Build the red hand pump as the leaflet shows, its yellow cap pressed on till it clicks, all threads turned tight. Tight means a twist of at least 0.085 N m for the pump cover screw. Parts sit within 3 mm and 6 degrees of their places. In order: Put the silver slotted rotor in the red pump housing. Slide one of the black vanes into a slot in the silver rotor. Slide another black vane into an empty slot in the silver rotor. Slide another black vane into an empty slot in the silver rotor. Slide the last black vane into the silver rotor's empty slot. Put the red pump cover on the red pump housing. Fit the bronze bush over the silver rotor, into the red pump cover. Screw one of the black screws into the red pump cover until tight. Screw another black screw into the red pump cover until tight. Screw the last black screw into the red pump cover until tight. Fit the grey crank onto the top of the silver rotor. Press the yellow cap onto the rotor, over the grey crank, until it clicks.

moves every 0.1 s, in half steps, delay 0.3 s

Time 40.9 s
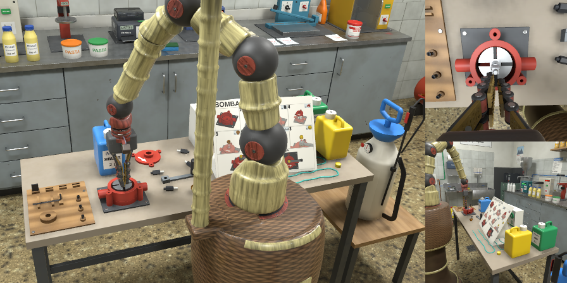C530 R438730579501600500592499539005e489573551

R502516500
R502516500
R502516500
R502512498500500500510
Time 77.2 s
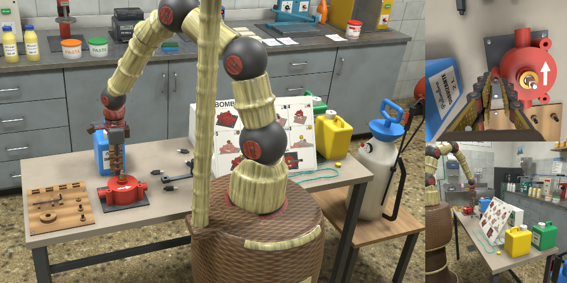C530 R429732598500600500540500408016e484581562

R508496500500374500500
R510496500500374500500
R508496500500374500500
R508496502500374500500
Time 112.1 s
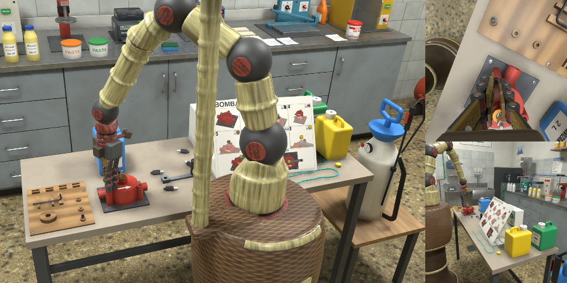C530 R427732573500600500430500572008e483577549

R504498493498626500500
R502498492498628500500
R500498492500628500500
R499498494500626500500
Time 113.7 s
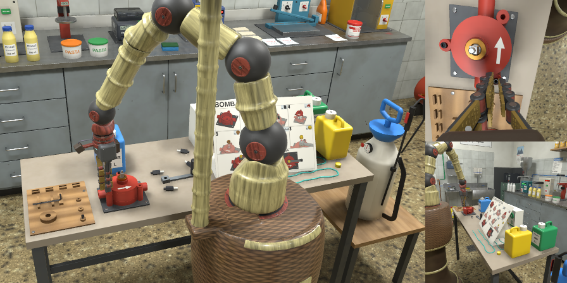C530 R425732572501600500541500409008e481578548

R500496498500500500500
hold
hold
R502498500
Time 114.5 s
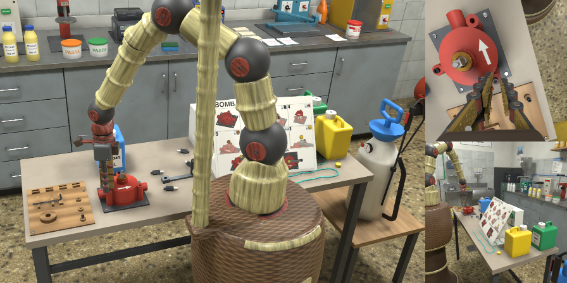C530 R425732572501600500507500400015e481578549

R506496493500376500500
R506496493500374500500
R507496495500374500500
R509496498500374502500
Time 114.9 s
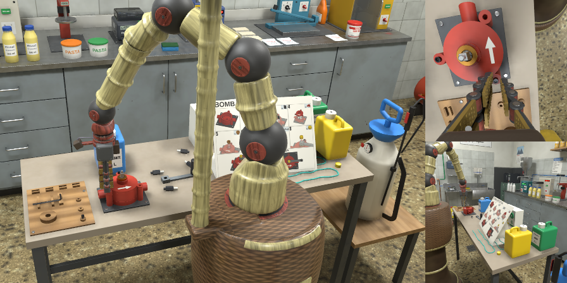C530 R425732572500600499536499407016e481578548

R511496498500374502500
R511496498500374500500
R508496500502372500500
R508496502500372500500
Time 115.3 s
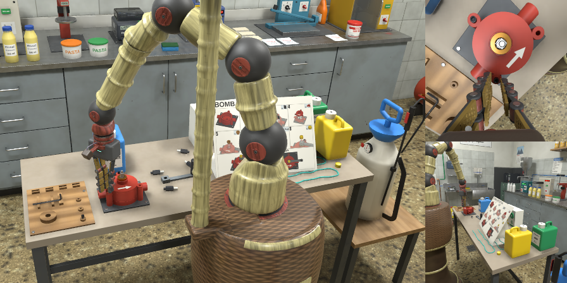C530 R426732571500600500595500468016e482577548

R507496504500374500500
R507496504500376500500
R505496503500374500500
R503496505500374500500
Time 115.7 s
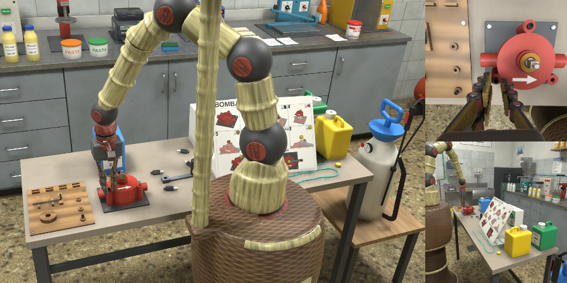C530 R427732571500600500585500552016e482577548

R501496504500374500500
R501498504500374500500
R501496504500374502500
R499496506500374502500
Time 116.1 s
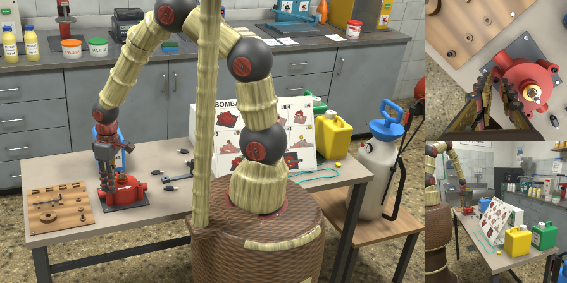C530 R428732572500600499527500596016e483577549

R499496504502374502500
R498496502502374500500
R498496500502374500500
R496496499500374500500
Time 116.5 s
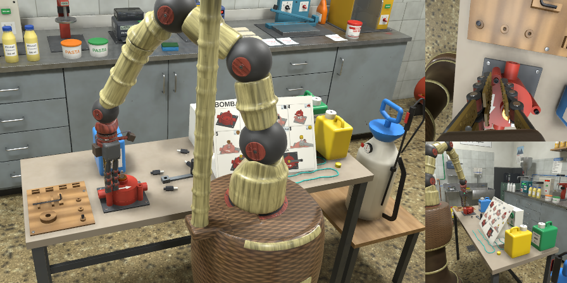C530 R427732573500600499435501576016e483577549

R496496499500374500500
R496496497500382500484
R498496498500422500500
R502498498500466500500
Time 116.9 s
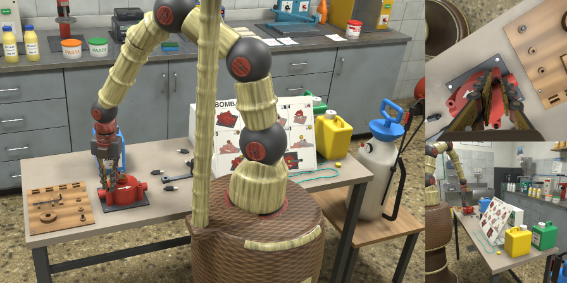C530 R426732574500600500400500499016e482577549

hold
hold
hold
hold
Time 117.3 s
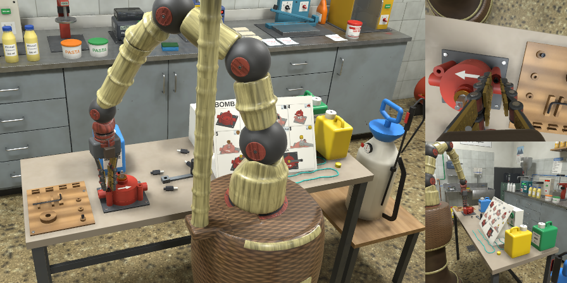C530 R425732574501600500416500446013e482578549

hold
hold
hold
R506498499500548500500
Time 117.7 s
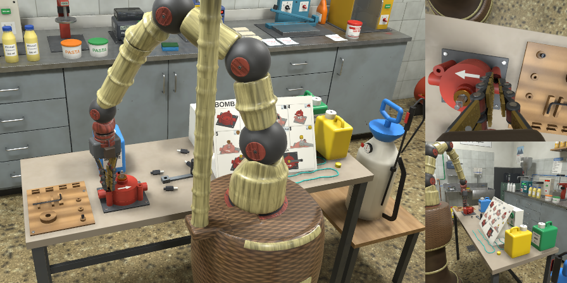C530 R425732574500600500416500446008e482578549

R508498500500598500500
R510498500500624500500
R509498498500624500500
R509498496500626500500
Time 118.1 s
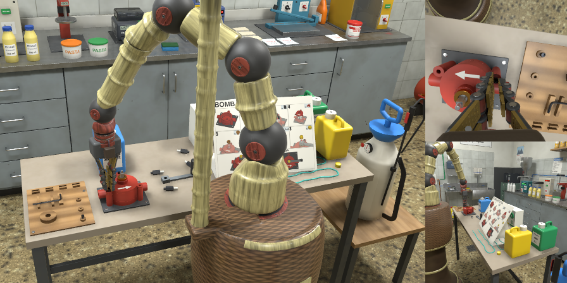C530 R425732574500600500411500454008e482578549

R509498496500626500500
R507498493500626500500
R507498493500626500500
R506498493498626500500
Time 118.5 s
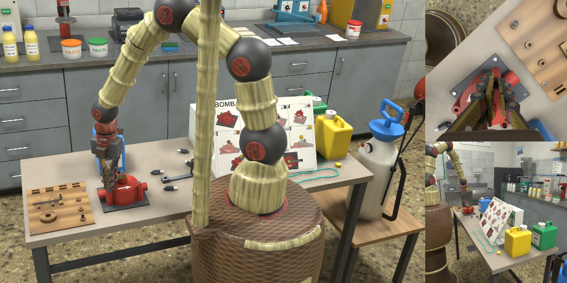C530 R427732574500600500407500537008e482577549

R504498493498626500500
R504498493498626500500
R502498492500626500500
R499498494500626500500
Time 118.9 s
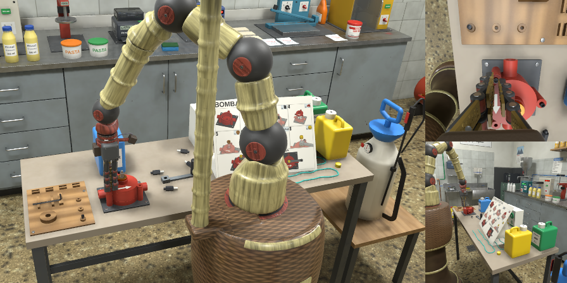C530 R428732573500600500469500595008e483577549

R499498494500626500500
R497498495498626500500
R497498495500626500500
R496498497500626502500
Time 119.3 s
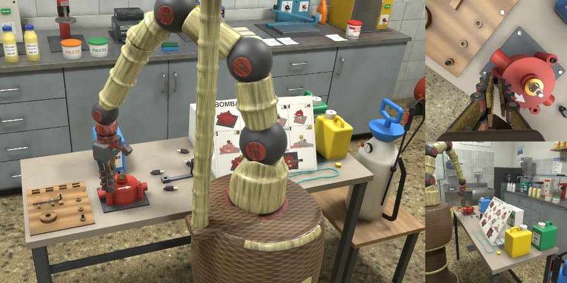C530 R427732572500600500552500585008e483577548

R496498499500626502500
R498498500500626502500
R498498502500626500500
R498498502500626500500
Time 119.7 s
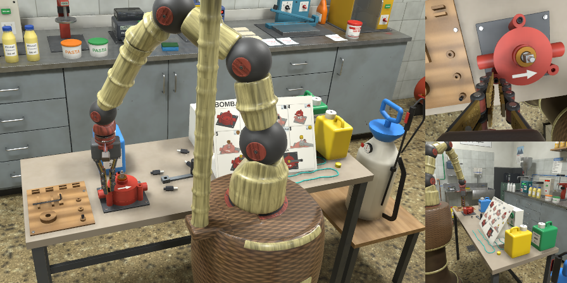C530 R426732571501600500599499515008e482577548

R499498504500626500500
R501498504500626500500
R501498504500618500510
R504496503500578500508
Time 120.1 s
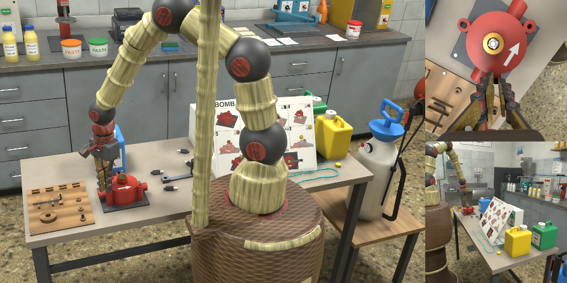C530 R425732571500600499575499434008e481577548

R504496501502534500500
hold
hold
hold
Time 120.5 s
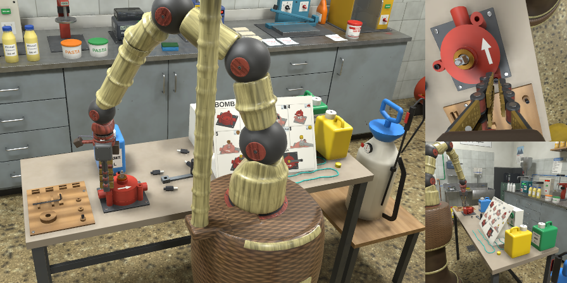C530 R425732572500600499510499400008e481578549

hold
hold
R503496496500450500500
R503496495500402500500
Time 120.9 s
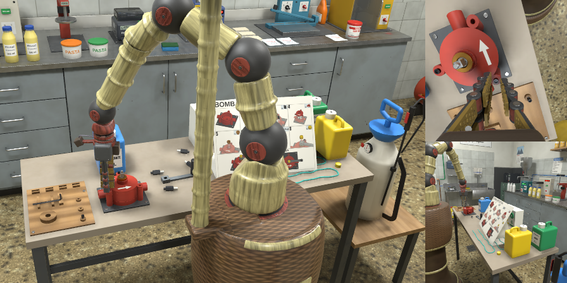C530 R425732572500600500507500400016e481577548

R506496493500376500500
R506496493500374500500
R507496495500372500500
R507496495500372500500
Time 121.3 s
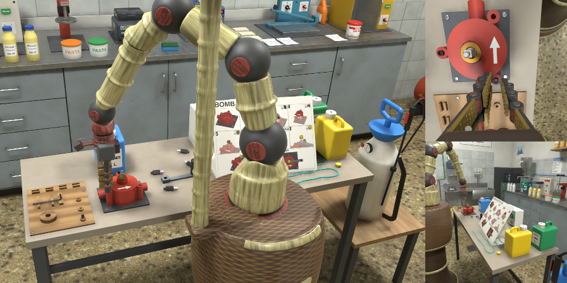C530 R425732572500600500547500412016e481577548

R509496498500374500500
R508496500500374500500
R510496502500372500500
R510498502500372500500
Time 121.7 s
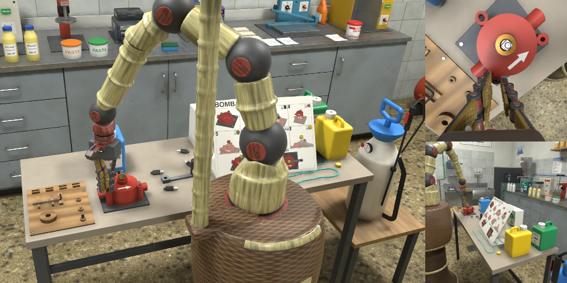C530 R426732571500600500598500480016e482577548

R508498502500374500500
R505496503500374500500
R505496503500372500500
R505496505500372500500
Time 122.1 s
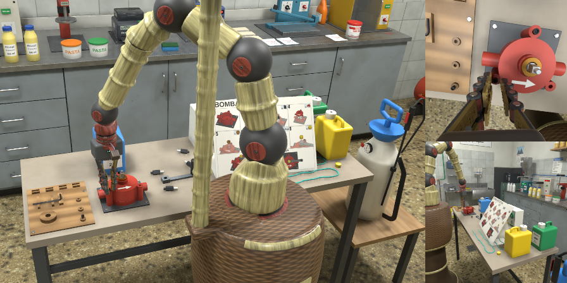C530 R427732571500600500578500562016e482577548

R503498505500372500500
R501496504500374500500
R499496504500374500500
R499496504500372502500
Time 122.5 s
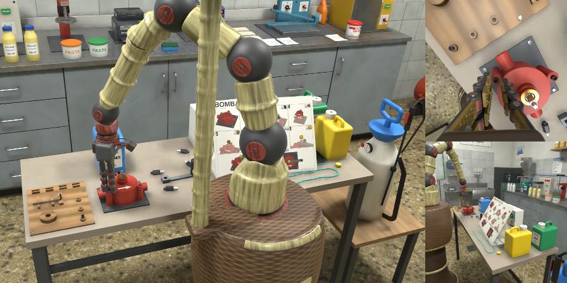C530 R428732572500600500502500600016e483577549

R497496504500372502500
R497496504502372502500
R496496501502374500500
R498496500502374500500
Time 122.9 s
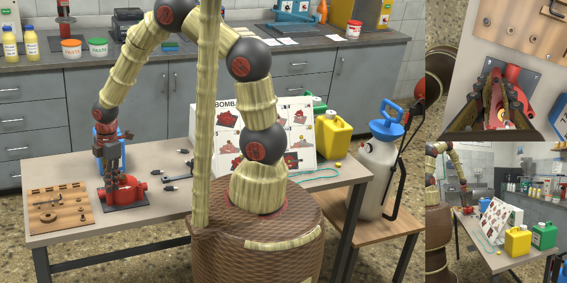C530 R427732573500600499425501566016e482577549

R496496497500374500500
R496496497500380500484
R498498498500420500500
hold
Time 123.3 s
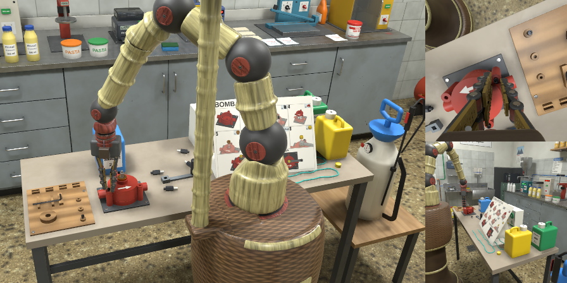C530 R426732574500600500401500485016e482577549

hold
hold
hold
hold
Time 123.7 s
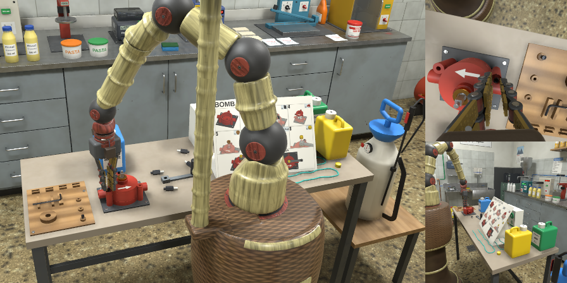C530 R425732574500600500418500442011e481578549

hold
hold
hold
R506498499500548500500
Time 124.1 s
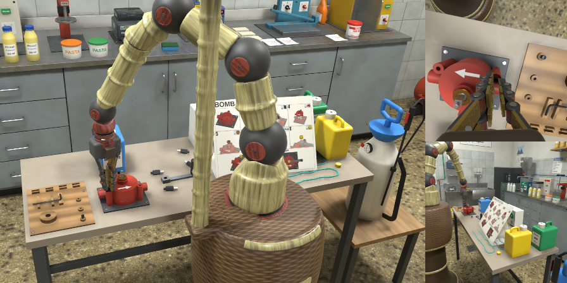C530 R425732574500600500418500442008e481578549

R508498500500596500500
R510498500500624500500
R511498498500626500500
R509498498500628500500
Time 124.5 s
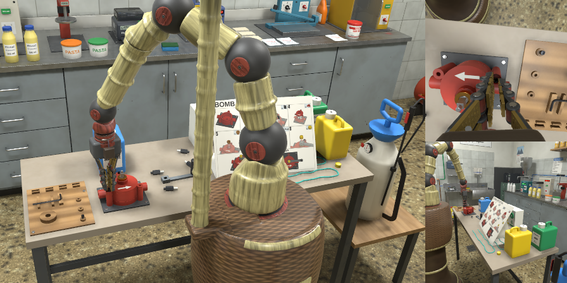C530 R426732574500600500408500460008e482578549

R509498496500628500500
R507498495500626500500
R507498493500626500500
R506498493498628500500
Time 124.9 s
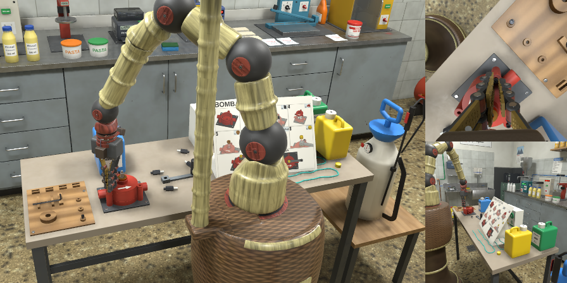C530 R427732574500600500410500544008e482577549

R504498493498628500500
R502498492498626500500
R502498492500626500500
R499498494500628500500
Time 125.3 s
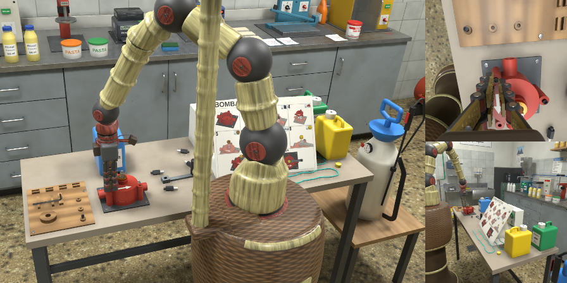C530 R428732573500600500477500597008e483577549

R499498494500628500500
R497498495500628502500
R497498495500626502500
R496498497500626500500
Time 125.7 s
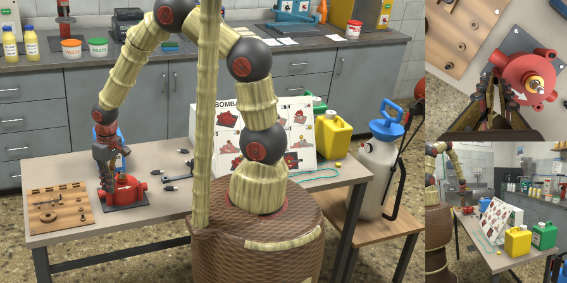C530 R427732572500600500560500580008e482577548

R496498499500628500500
R498498502500628502500
R498498502500628502500
R497498504500626500500
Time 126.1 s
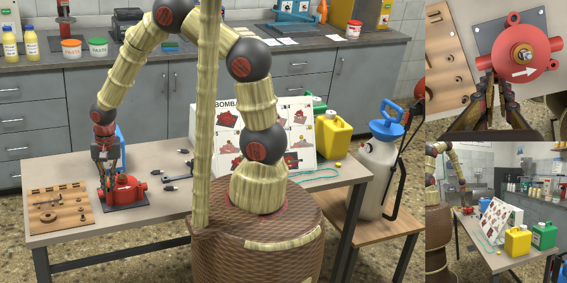C530 R426732571501600500600499506008e482577548

R499498504500626500500
R501498504500628500500
R501498504502620500510
R504496503502578500507
